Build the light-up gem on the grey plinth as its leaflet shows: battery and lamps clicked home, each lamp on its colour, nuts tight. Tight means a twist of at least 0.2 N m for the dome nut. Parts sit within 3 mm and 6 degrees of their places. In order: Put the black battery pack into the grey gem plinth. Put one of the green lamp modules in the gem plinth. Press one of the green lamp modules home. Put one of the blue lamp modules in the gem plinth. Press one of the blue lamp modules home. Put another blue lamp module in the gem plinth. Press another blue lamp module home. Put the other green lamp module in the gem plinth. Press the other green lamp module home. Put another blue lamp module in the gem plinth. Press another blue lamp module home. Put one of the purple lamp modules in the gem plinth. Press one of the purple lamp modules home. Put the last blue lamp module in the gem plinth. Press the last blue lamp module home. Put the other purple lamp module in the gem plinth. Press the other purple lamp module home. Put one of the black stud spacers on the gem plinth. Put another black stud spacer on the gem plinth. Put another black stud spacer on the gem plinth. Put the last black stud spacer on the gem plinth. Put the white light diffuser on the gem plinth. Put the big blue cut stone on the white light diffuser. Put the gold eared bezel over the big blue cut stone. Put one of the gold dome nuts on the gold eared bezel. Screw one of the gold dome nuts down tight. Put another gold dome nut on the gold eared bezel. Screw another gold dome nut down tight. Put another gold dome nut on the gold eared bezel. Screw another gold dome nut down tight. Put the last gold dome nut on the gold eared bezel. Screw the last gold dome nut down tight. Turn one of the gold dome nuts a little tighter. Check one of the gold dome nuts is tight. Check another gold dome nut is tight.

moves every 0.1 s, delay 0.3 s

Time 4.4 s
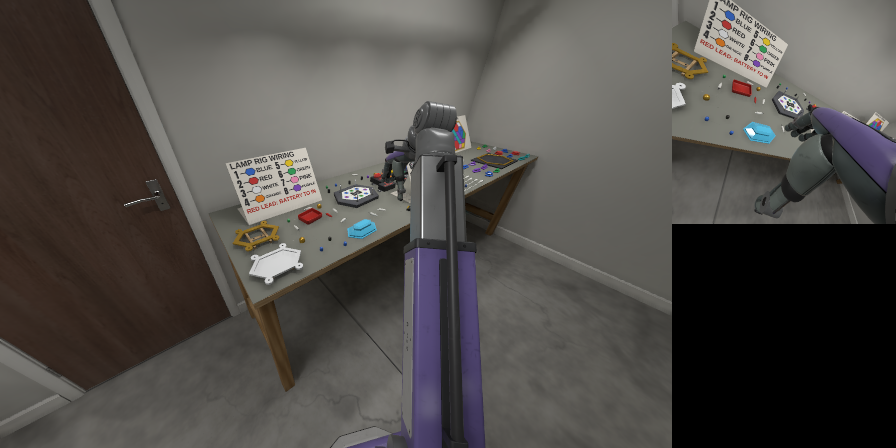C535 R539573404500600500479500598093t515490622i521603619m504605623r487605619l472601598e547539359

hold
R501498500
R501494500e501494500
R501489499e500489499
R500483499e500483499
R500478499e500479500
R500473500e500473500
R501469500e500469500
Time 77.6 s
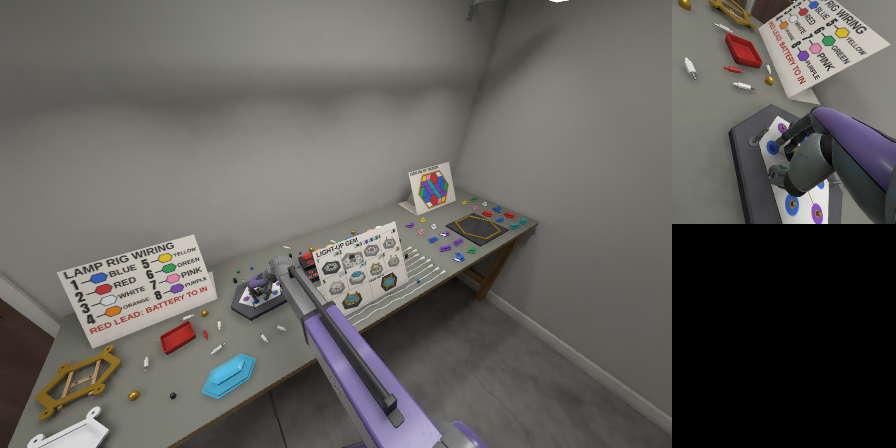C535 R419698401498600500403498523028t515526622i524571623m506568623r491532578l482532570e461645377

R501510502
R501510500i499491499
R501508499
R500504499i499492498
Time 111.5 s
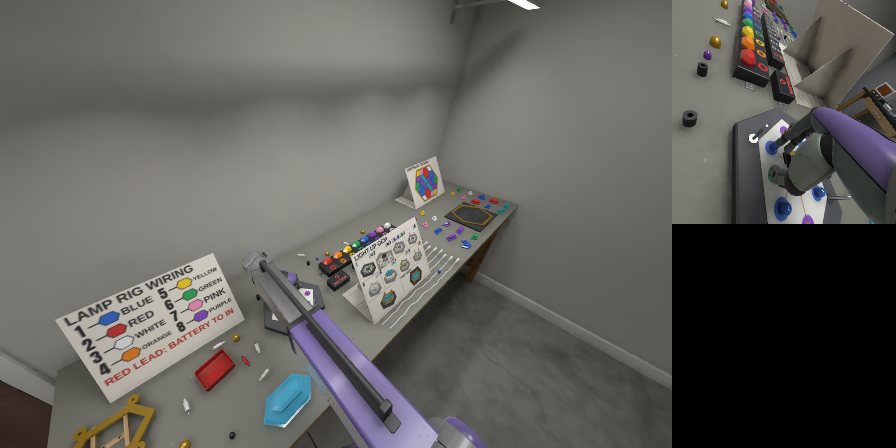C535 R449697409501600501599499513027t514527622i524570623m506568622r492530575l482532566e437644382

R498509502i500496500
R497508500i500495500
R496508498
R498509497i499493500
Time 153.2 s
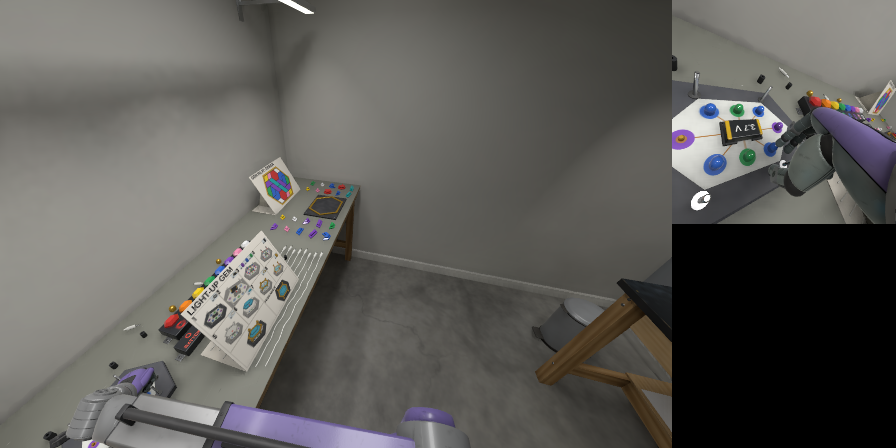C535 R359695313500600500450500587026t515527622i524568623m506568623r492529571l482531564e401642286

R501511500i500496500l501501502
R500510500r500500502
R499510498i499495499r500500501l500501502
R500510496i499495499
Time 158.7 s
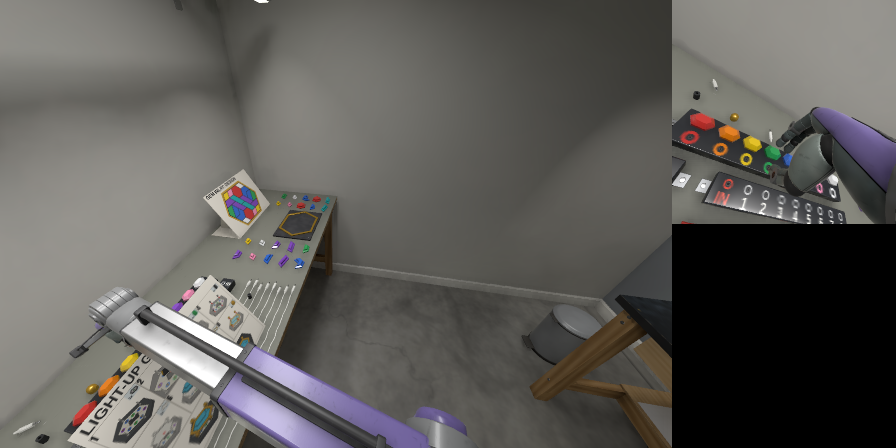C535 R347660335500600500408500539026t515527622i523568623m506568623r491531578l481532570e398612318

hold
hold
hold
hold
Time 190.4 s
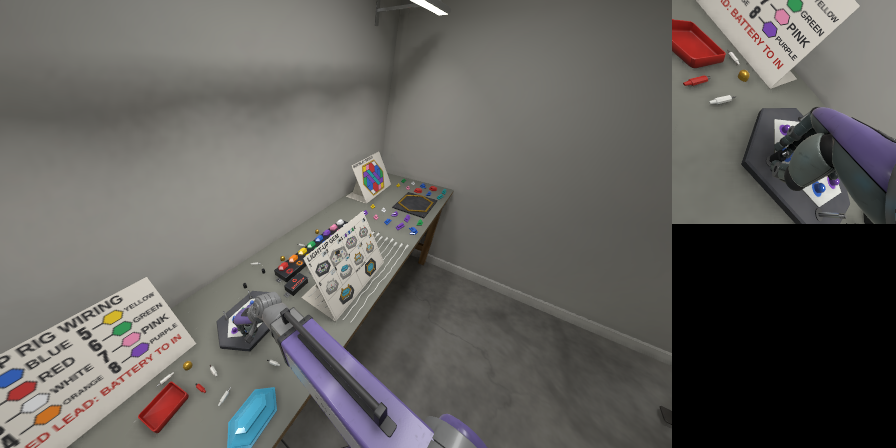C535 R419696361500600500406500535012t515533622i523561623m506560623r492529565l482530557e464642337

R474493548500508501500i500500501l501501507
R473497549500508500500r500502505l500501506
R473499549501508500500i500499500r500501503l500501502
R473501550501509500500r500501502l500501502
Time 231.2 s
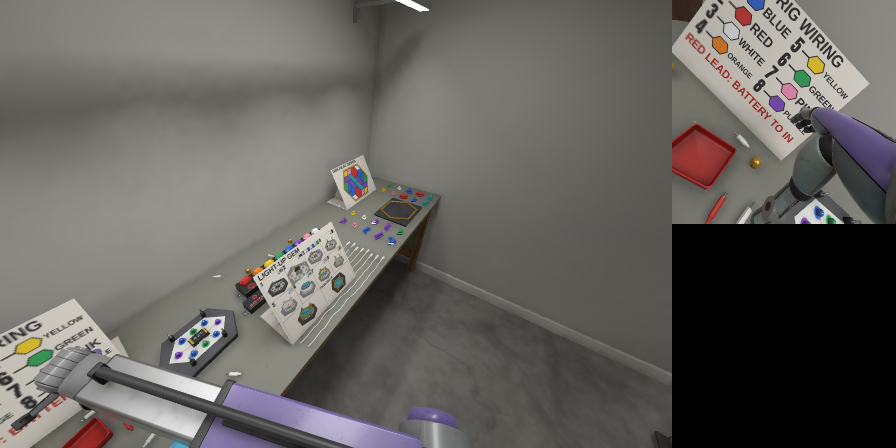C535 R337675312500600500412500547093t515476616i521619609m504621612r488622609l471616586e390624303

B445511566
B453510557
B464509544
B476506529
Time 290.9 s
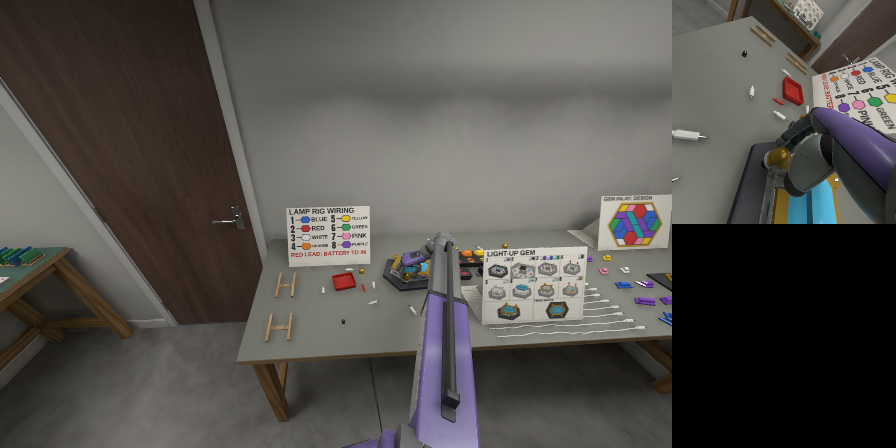C535 R577691425501600500401501514029t515525622i524569623m506569623r492532578l482532570e595638401

R500499499500501500500t500505500i499496500m500496500
Rt500505500i500495500m500496500
Rt500504500i500495500m500496500
R499499499500503500500t500499500i500495500m500501500
R499499499500508500500t500503499i500499500m500499500
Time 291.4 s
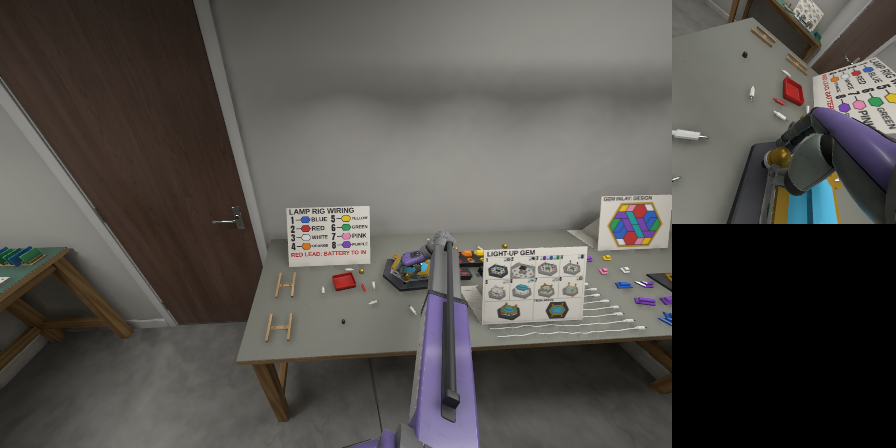C535 R577691425501600500401501514024t515528622i524567623m506567623r492532578l482532570e595639402

R500499499500525500500t501509497i499497499m500496498r500499497l501500498
R500499499501542500500t501513496i499496499m500495498r500499496l502499496
R500499499501554500500t501509497i499496499r500499496
R500499499501557500500t501509497i499495499r500499496l502499496
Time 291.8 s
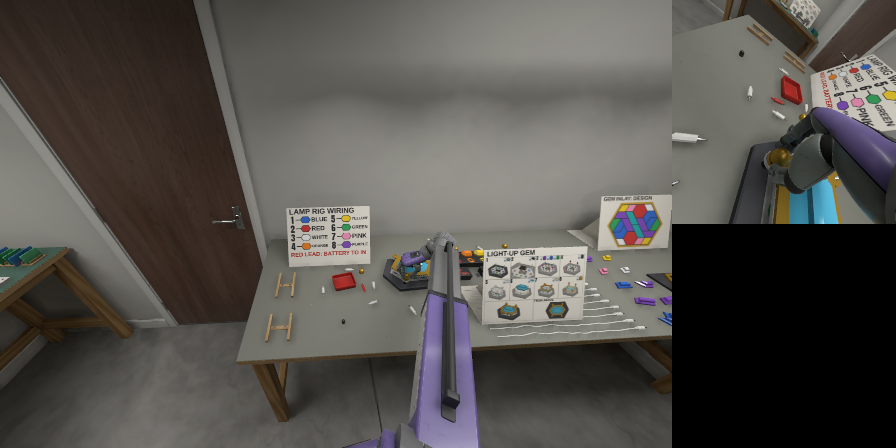C535 R577691424501600500402501519021t515528622i524564623m506566623r492532578l482532570e595639400

R500499499501558500500t502510497m499494498r500499496l501499496
R500498499501558500500t502512497i499494499m499493498r500499496l501499496
R500498499501558499500t502513496i499493499m499492498r500499496l501499496
R500499500501558499500i499492498r500499496l501500497
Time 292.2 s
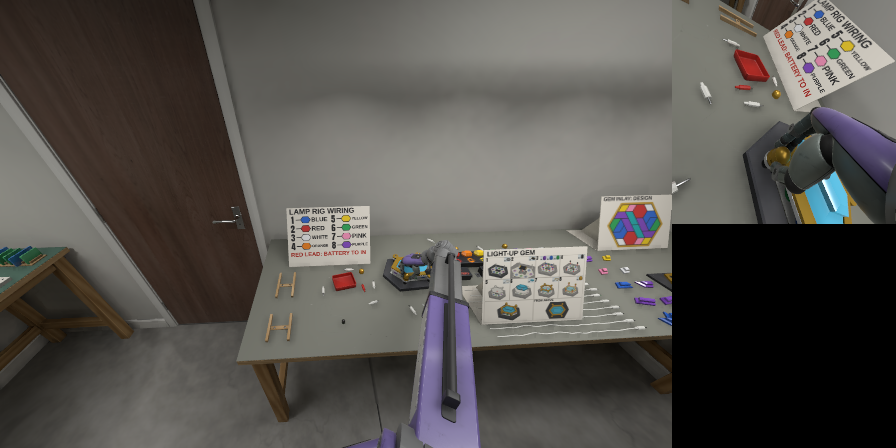C535 R577692425500600499432501573018t515531621i524564623m507565622r492531575l483531566e589638385

R500499500501558499500m500492497r500499496l501500497
R500499500501558499500r500499496
R500499499501558498500
R500499499500558498500r500500496l500501499
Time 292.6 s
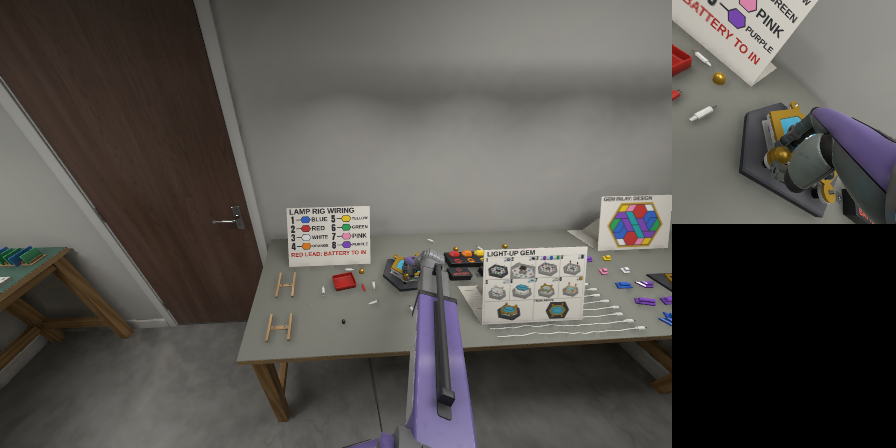C535 R577692424499600499492501600018t516532622i524564623m506565623r492529571l484530561e573638374

R501498500500558499500
R501498500500558499500
R501498499500558499500t500512495r499500497l500501499
R501498499499558499500
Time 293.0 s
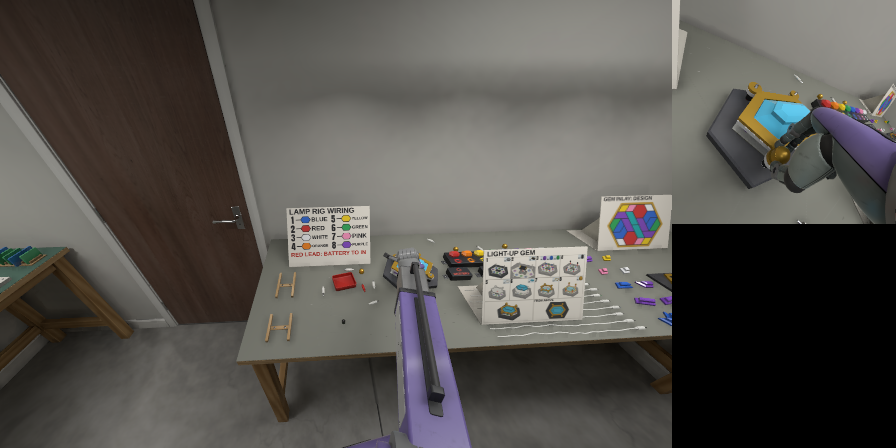C535 R577692424499600500563501578017t516532622i524564623m507565623r492528567l484530559e556638377

R501499499499558499500
R501498499499558500500
R501498499499558500500
R501498498499555500500
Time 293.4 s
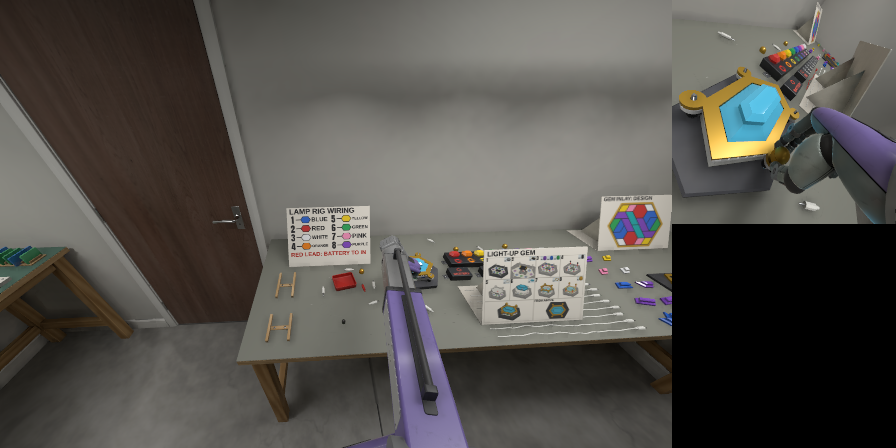C535 R577692424499600501599501512018t516531622i524564623m507565622r492529565l483531557e547638394

R501498498499536500500
R500498498499516501500
Rt501515495i499495499m499495498
hold
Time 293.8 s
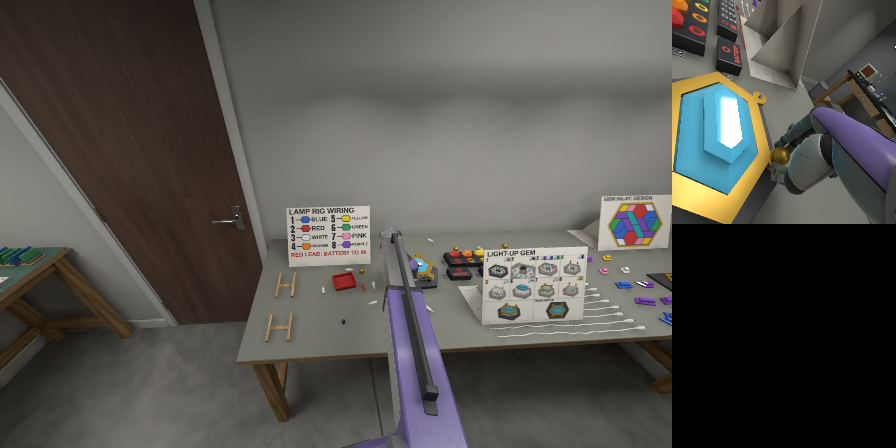C535 R577692424501600501574500433018t515530621i524562623m507564622r492529564l483531556e551639415

hold
R500499498500497500500t500507498i499497499m500497499r500500499
R500499498500491500500t500499500i500499500m501500500r500500501
R500499498500473500500i500501500m501501500r499500500
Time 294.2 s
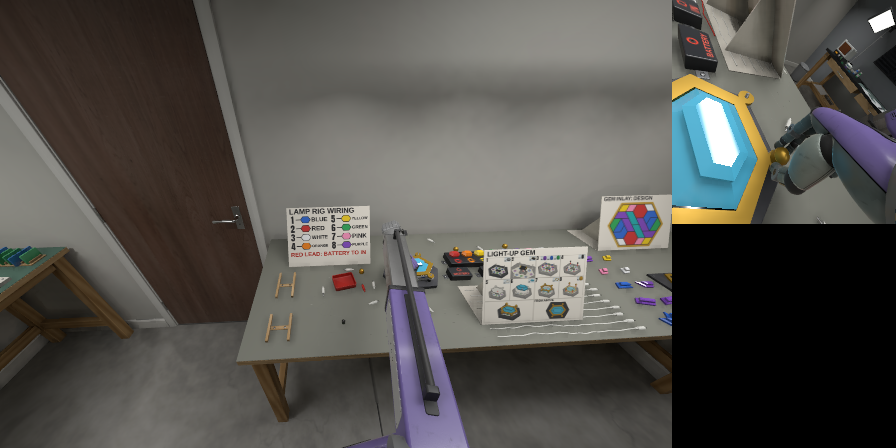C535 R577691424500600500563500423018t515530621i524563623m506564622r492529564l483531556e553639418

R500499499500456500500r500500499
R500499499500444500500t499500500i500501500m500502500r500500499
R500499499500441500500t499500500i500502500m500502500r501500500l500500501
R500499498501441500500t500498500i500503500m500503500r500500501
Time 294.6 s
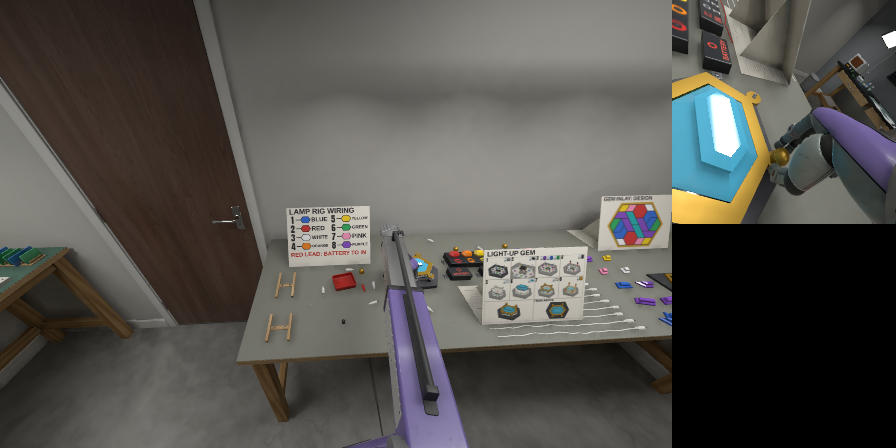C535 R577691424500600500573499432021t516528622i524563623m506564622r492529565l483531556e551639416

R500499498501441500500
R500499499501441500500r499500500
R499499499501440500500i500501500m500501500r500500503l500500502
R500498499502441500500i500501500m500501500r500500505l500499506
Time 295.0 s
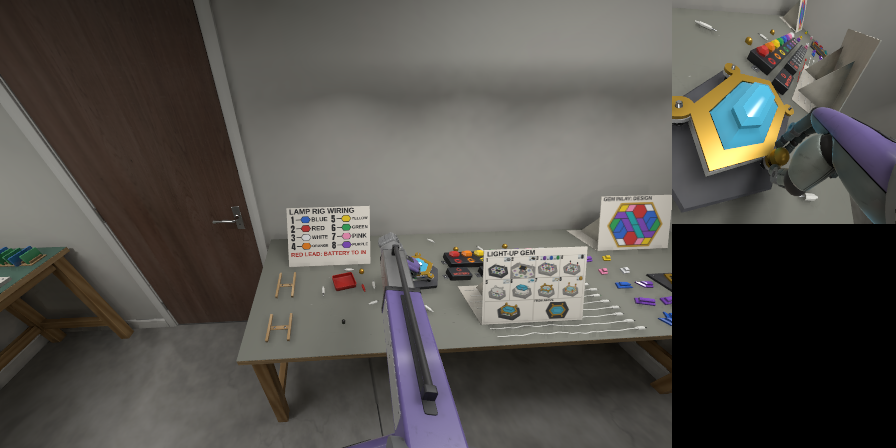C535 R577691425500600499600500499024t515527622i524566623m507567622r492529565l483531556e547639397

R500498499502442500500i500502500r500500505l500500505
R501498499502441500500
R501498499502441500500m500501501r500501503l500500502
R501498500502441500500l500500503
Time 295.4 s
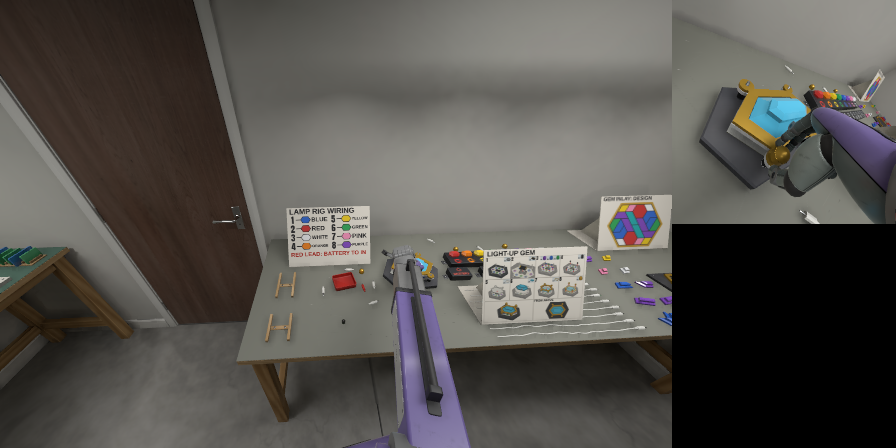C535 R577692425500600498566502575027t515526622i524568623m507568622r492529569l483531560e555638379

R501498500502442500500r500502504l500501506
R501498500501441501500
R501499500501441501500l500501502
R501499501501441501500m500501500l500500501
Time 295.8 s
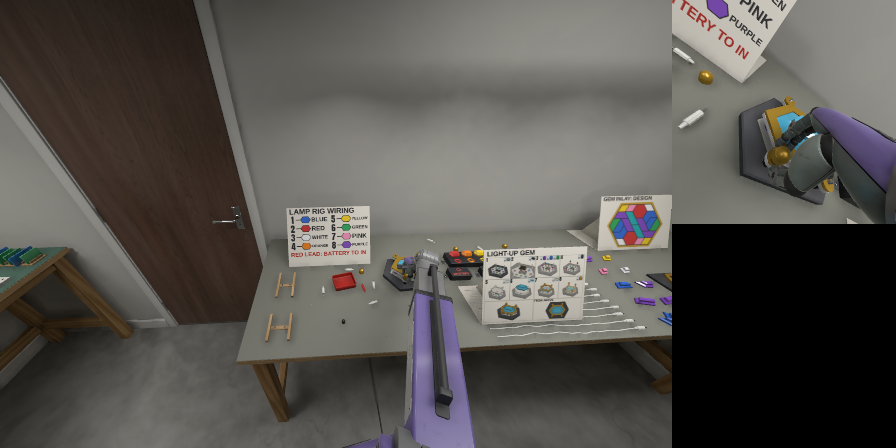C535 R577692424501600498496502600028t515526622i524569623m507569623r492529573l482531564e571638374

R501499501501441501500l500500501
R501499500500442501500
R501499500500445501500r500500501l500500502
R501499500500463501500l500501502
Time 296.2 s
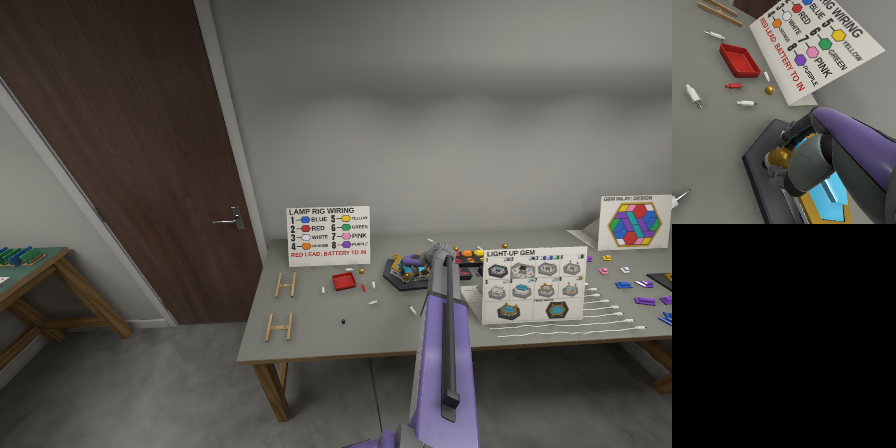C535 R577691424501600500427501568028t515526622i524569623m507569623r492531576l482532567e587638383

R500499501500483501500r500500501l500501502
Rl500501502
Rr500500501
R500499499
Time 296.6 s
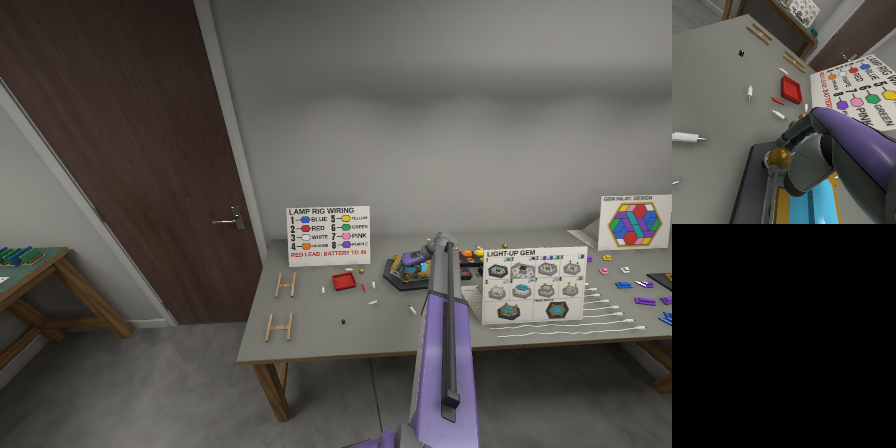C535 R577691424500600500401500515029t515526622i524569623m507570623r492531577l482532569e595639400

Rt500503500i500497500m500496500
R500499499500501500500t500504500i500494500m500495500
Rt500504500i500495500m500495500
Rt500504500i500495500m500495500
R500499499500502500500t500504500i500495499m500500499
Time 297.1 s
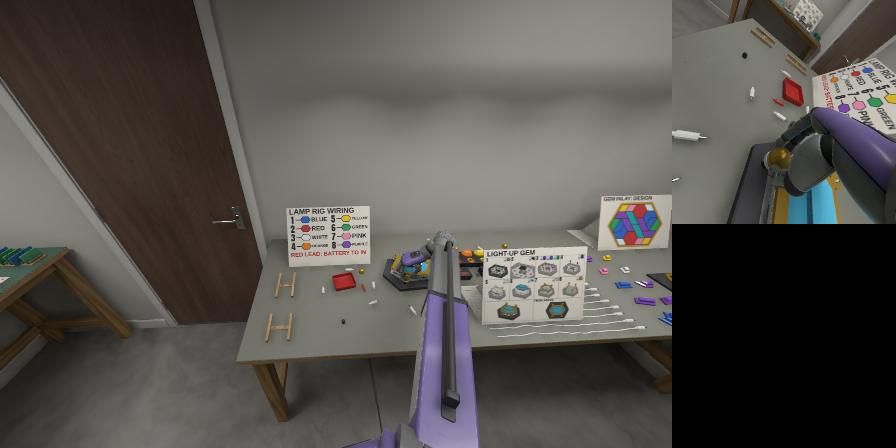C535 R577691425500600500401500514026t515527622i524568623m507568623r492531578l482532570e595639402

R500499499500504500500t500503499i499498500m500497499r500500499
R500500499501515500500t501509497i499497499m499495498r500499497l501499498
R500500500501534499500t501510497i499497499m499493498r500499496l501499496
R500499499500550500500t501509497i499496499r500499496l502499496
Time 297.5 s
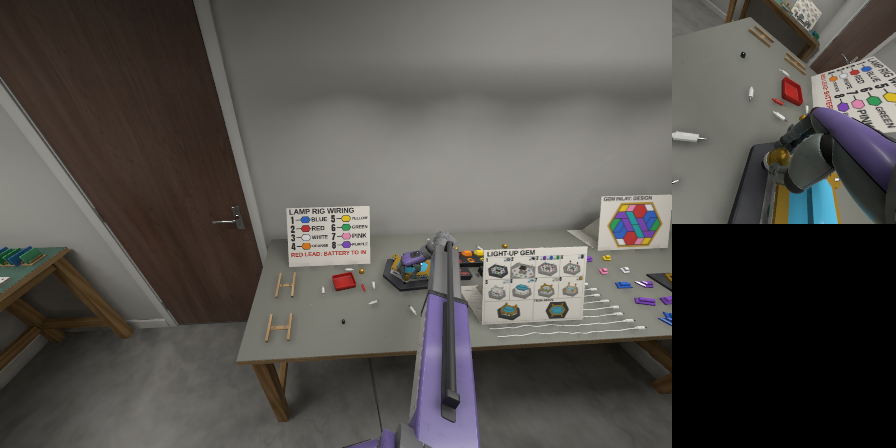C535 R577691424500600500401500516019t515530622i524563623m507566623r492531578l482532570e595639401

R500499499500557500500t501510497i499494499m500493498r500499496l502499496
R500499499501557500500t501512496i499493499m500492497r500499496l501500496
R500499499501558499500t501513496i499492498m500491497r500499496l501499496
R500499499501557499500r500499496l501499496
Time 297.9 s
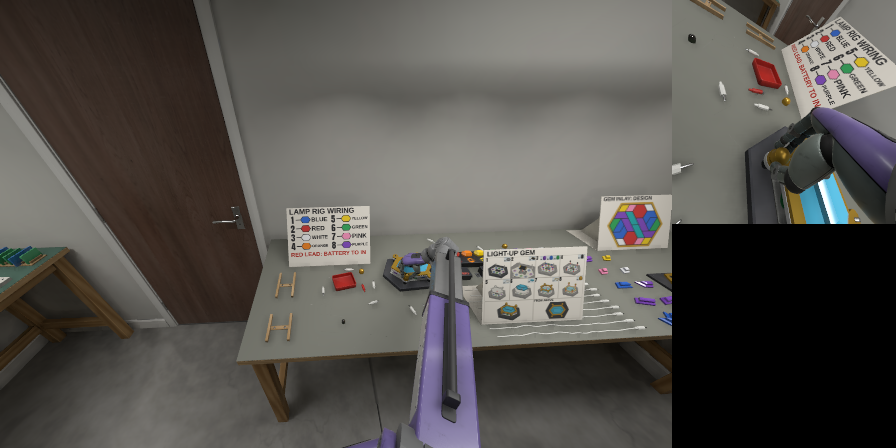C535 R577691425500600499414501551018t515531622i524563623m506565623r492530575l483531567e592638391

R501499499501558499500r500499496l501500496
R501499499501557499500r500499496l500500497
R500499499501557499500r500499496
R500499499501558499500r500500496l500500498
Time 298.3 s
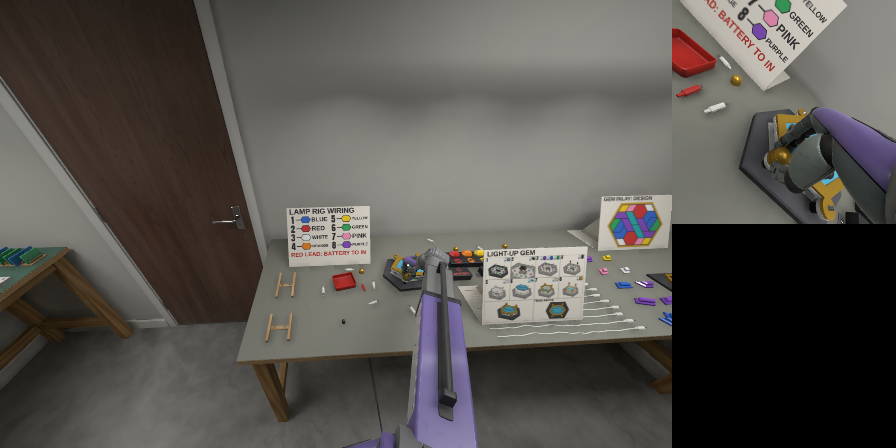C535 R577692425500600499483501599017t515532622i524563623m506565623r492529570l484530561e579638376

R500499499500558499500
R501499499500558499500
R501499499499558498500r500501497
R501499499499559498500
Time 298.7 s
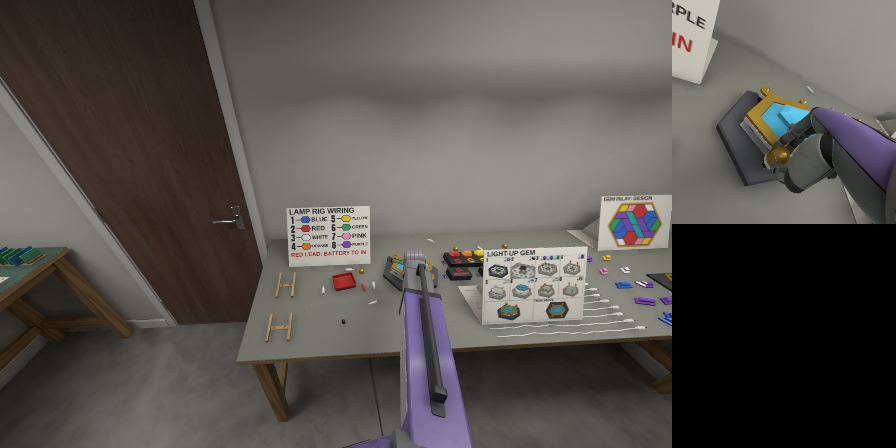C535 R577692424499600500555501583017t515532622i525563623m506565623r492528566l483530558e562638374

R501499500499559499500
R501499499500558499500
R501499499499557500500
R501499499499558500500
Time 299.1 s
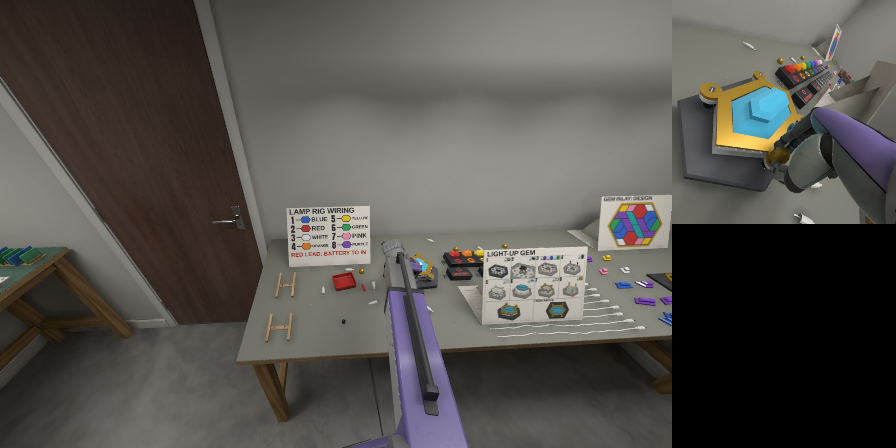C535 R577692424500600500598500521017t516532622i525563623m506564623r492529564l483531557e549638387

R501499499499558501500
R501499499499546500500
R501499499499526500500
Rt501514495
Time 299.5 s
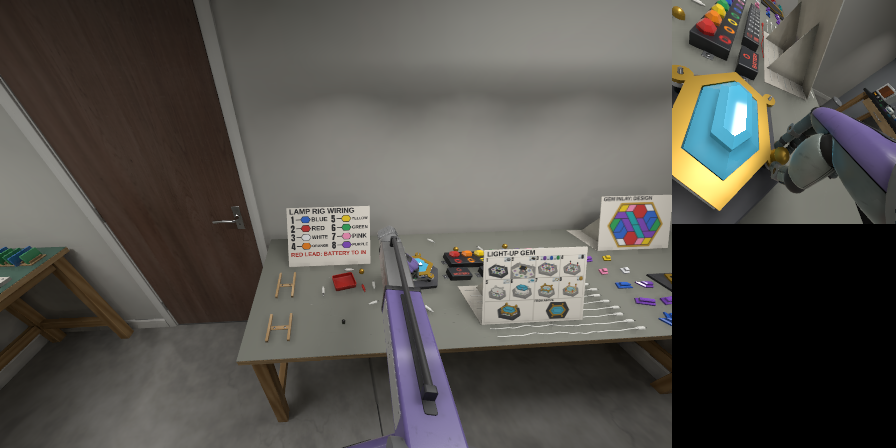C535 R577691425500600501585500447017t516531622i525563623m506563623r493529564l483531556e548639408

hold
hold
R500499498500497501500t501508498i499497500m500497499r500500499
R500499498500491501500t500501500i500501500m500501500r499500500
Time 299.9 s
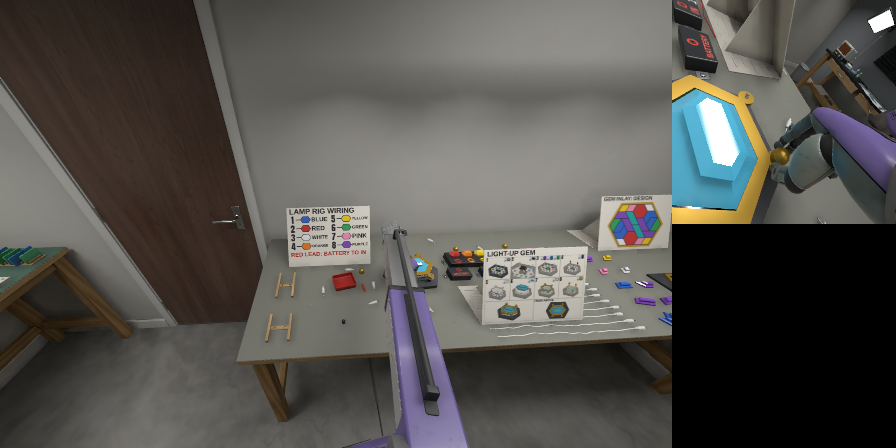C535 R577691425501600500563499423017t515531622i524562623m506563623r493529564l483531556e553639419

R500499498500474501500t500499500r499500500
R501499499500456500500m500501500r500500499
R500499499500444500500t499500500i500502500m500501500r500500499
R499499499500441500500t499500500i500502500
R500499498501441500500t499497499i501507500m500504500
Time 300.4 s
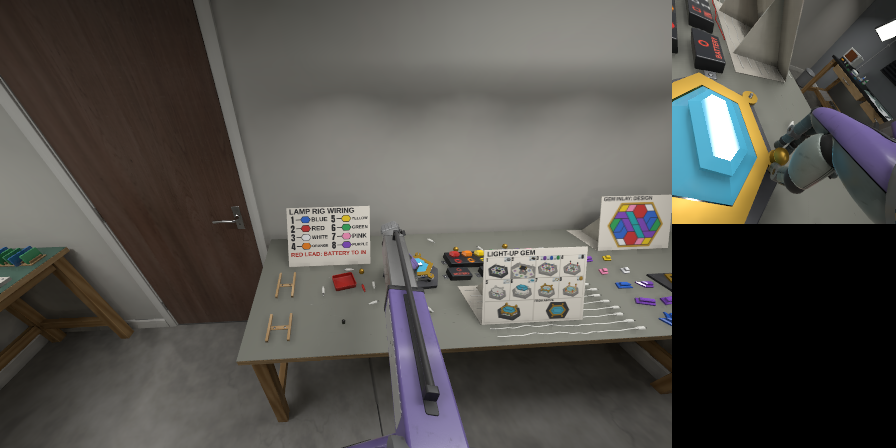C535 R577691425500600500573500431020t516529622i525564623m506564623r492529565l483531557e552639416

R500499499501441500500t500497499i500503499
R500499499501441500500m500503500r500500503l500500502
R500499499501441500500i499500500m500502500r500500505l500500508
R500499499502441500500r499502509l500500507
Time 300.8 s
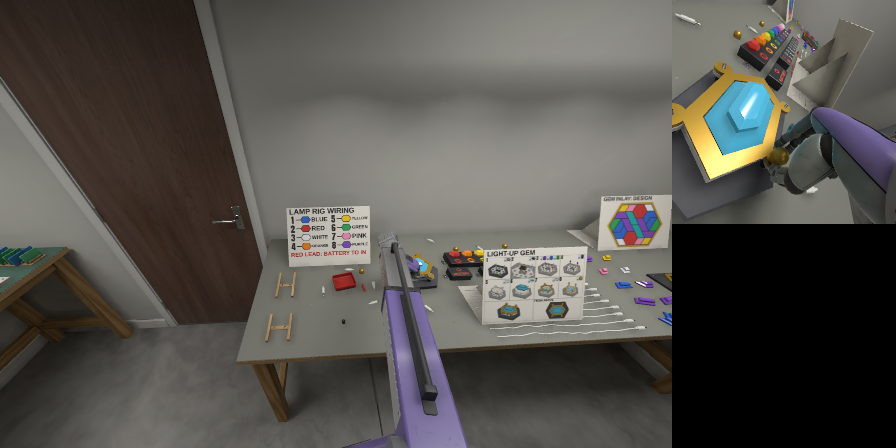C535 R577691425500600499600500499023t515528622i525566623m506566623r492529565l483531557e547638397

R500498499502441500500l499502509
R501498499502441500500t500500501i500501500r499501503l499502507
R501498500502442500500r500501503
R502498500502442501500
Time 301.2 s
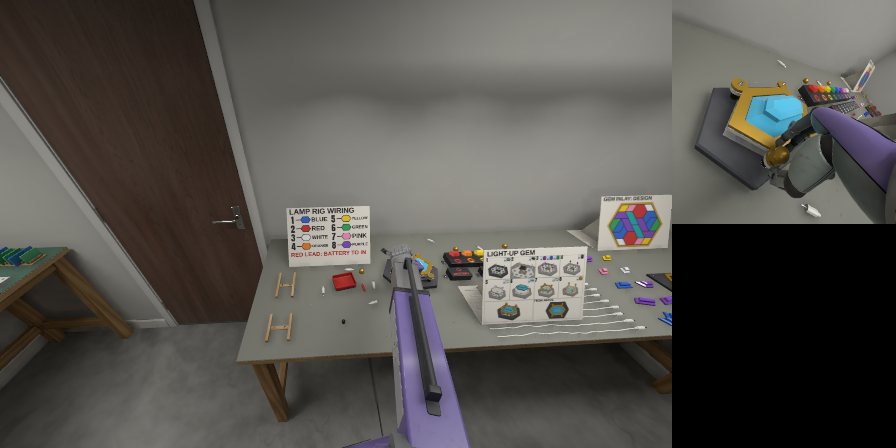C535 R577692425500600498573502569029t515525621i524569623m506569623r492529570l483530562e555638379

R501498501502442501500m501502500
R501498501501441501500r500500501
R501499501501441501500
R501498500501442501500l501500501
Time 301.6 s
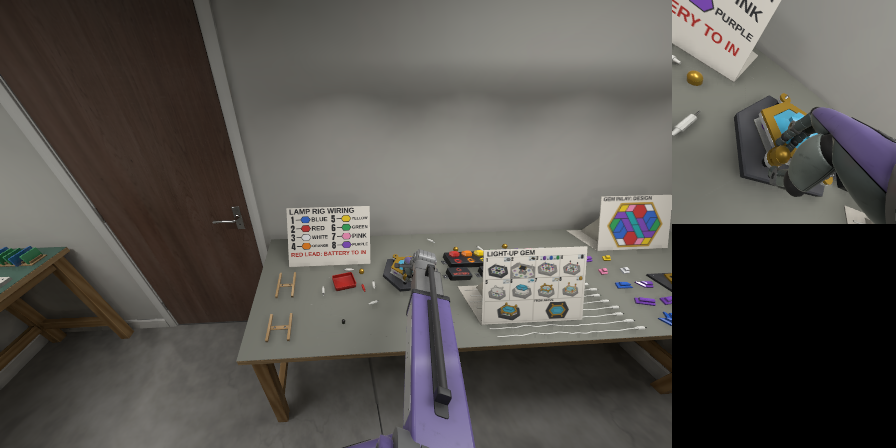C535 R577692424501600498505502600029t515525622i524570623m506569623r492531576l482532568e571638373

R501498500501442501500m500499500
R501498501500442501500
R501499501500445501500l500500501
R501499501500463501500r500500501
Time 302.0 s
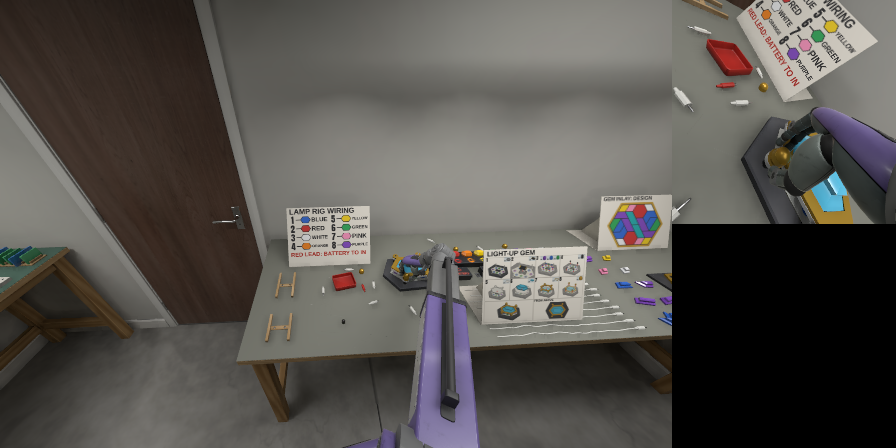C535 R577692424501600499434501575030t515525622i524570623m507570623r492531577l482532569e587638383

R500499500500483501500
hold
hold
hold
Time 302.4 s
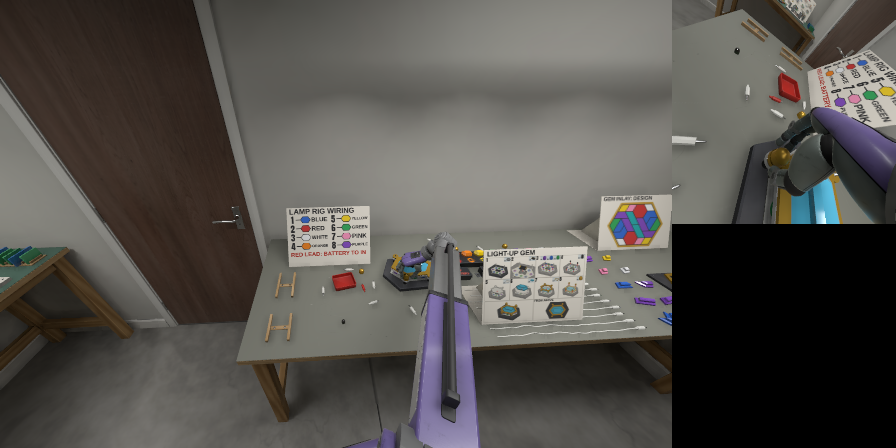C535 R577691424501600500402501521029t515525622i524570623m507569623r492531577l482532570e595638400

Rt500505499i499497500m500497500
R500499500500501500500t500506499i499494500m500494500
Rt500506500i500493500m500496501
Rt500504500m500498500
R500500499500502500500t500500499i500499500
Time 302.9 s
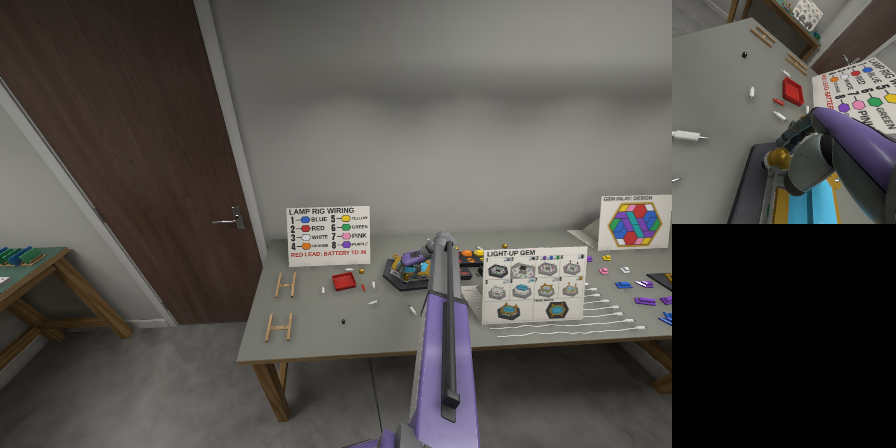C535 R577691424500600500401500514028t515526622i524569623m507569623r492531578l482532570e595639401

R500500499500507500500t501506498i499498499m499496498r500500498l501500499
R500500499500525500500t501512496i499495499m499493498r500499496l501500497
R500499499501543500500t502515495i499493498m499492497l502499496
R500499499501554500500r500499496l502499496
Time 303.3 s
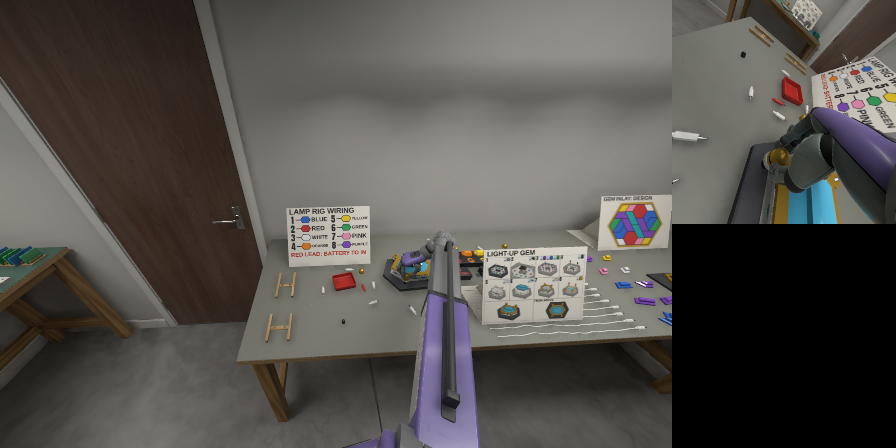C535 R577691425500600500401500516020t515530622i524564623m507566623r492531578l482532570e595639401

R500499499501557500500i498492498m500493497r500499496l502499496
R500499499501558500500r500499496l501499496
R500499499501559499500t501513496i498491498r500499496l501499496
R500498499501559499500m500493498r500499496l501500497
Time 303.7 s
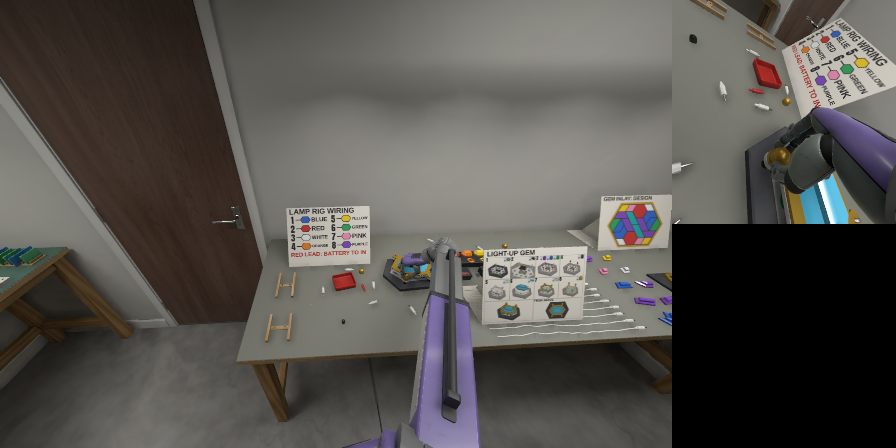C535 R577692425500600499419501558017t515532621i524564623m506564622r492530575l483531566e591639389

R500498499501558499500r500499496l500500497
R500499499501558499500r500499496
R500499500501557499500t501512496r500499496l500500498
R500499500501558499500
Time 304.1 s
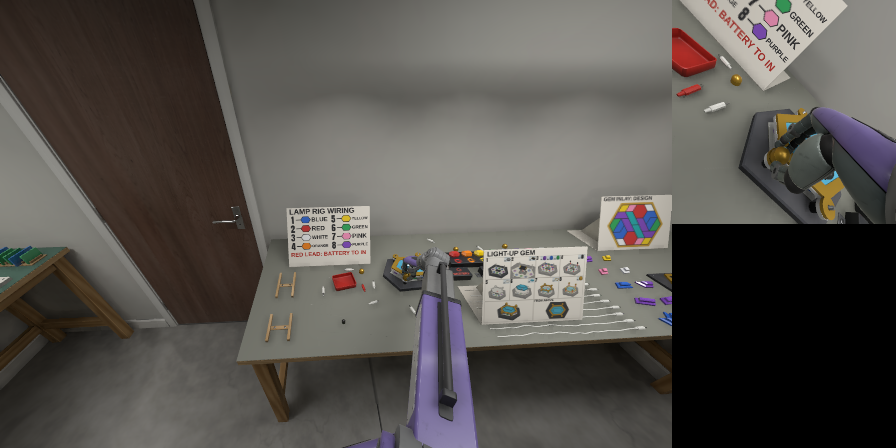C535 R577692425500600499483501598017t515532621i524564623m506564622r492529570l484530561e577638375

R500499500500558499500
R501499500500558498500t500512496r500500497l500501499
R501499499499558498500
R501499499499558499500
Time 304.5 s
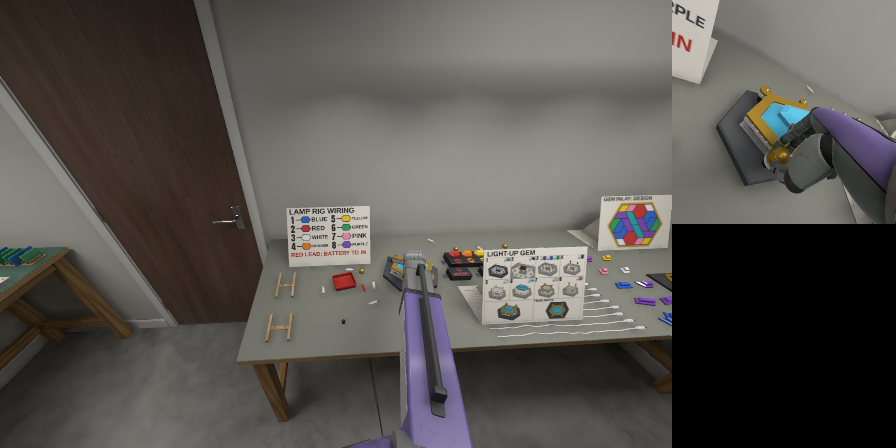C535 R577692425499600500547501588017t516532621i524564623m506564623r492528567l483530558e560638375

R501499499499558499500
R501499499500557500500
R501499499500558500500
R501499498499558500500r499501498
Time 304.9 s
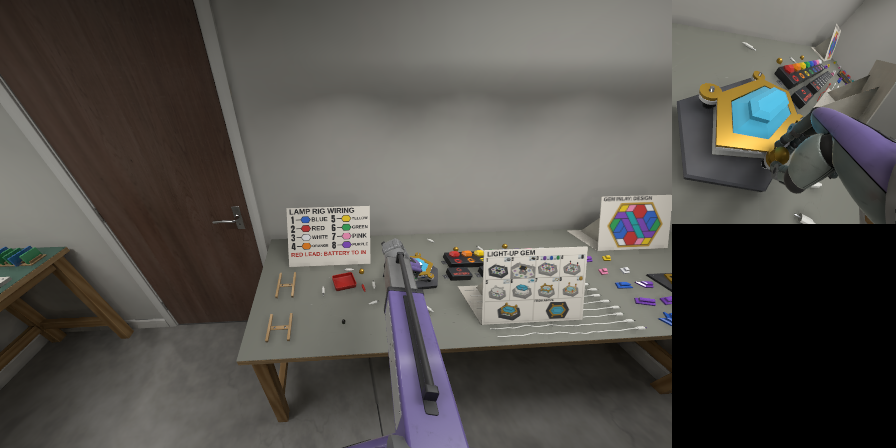C535 R577692425500600500598500521017t516532621i524564623m506563623r492528565l483531557e548638390

R501499498499555500500
R501498499499536500500
R500498498499516501500
R500499498499503501500t501515495m501495498
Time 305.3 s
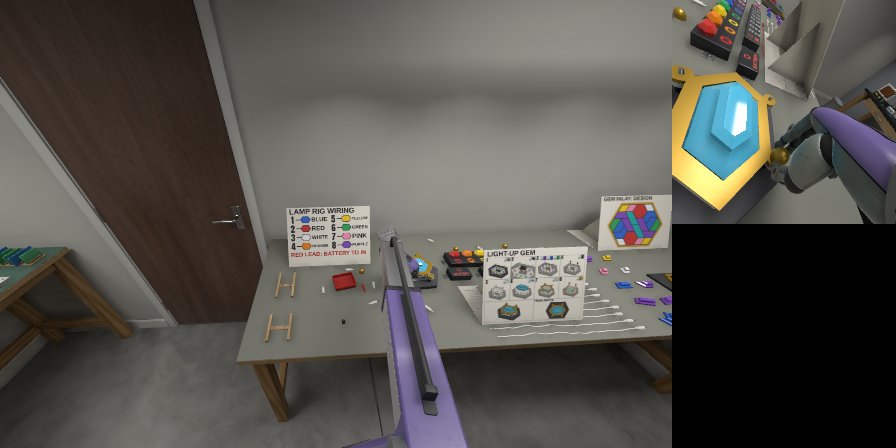C535 R577691425500600501585500447017t515531622i524563623m506563622r492528564l483531556e549639410

hold
hold
R500499498500497500500t500507498i499496499m500498499r500500499
R500499498500491500500t499500500i500499500m499500500r501500500
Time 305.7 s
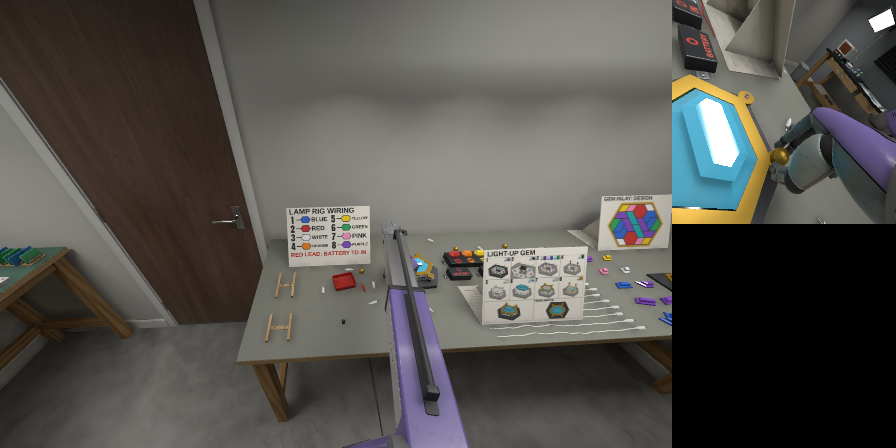C535 R577691424501600500563500423017t515531622i524563623m506563623r492528564l483531556e553639418

R500499498500474500500t500499500i500501500r499500500
R500499499500456501500m500501500r499500500
R500499499500444500500t500500499i500501500
R500499499501441500500t499500500i500502500m500502500r500500499
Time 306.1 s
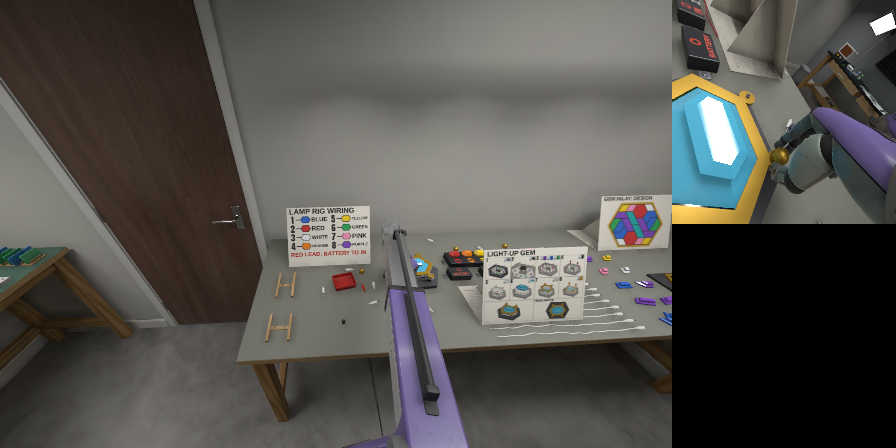C535 R577691424501600500566499425019t516530622i524564623m506563623r492528564l483531556e553639418

R500499499501440500500t499497500i500504500m500504500
R500499499501441500500
R500499499501441499500t500498500m500503500r500500502l500500502
R500499499501441500500i500501500m500502500r500501506
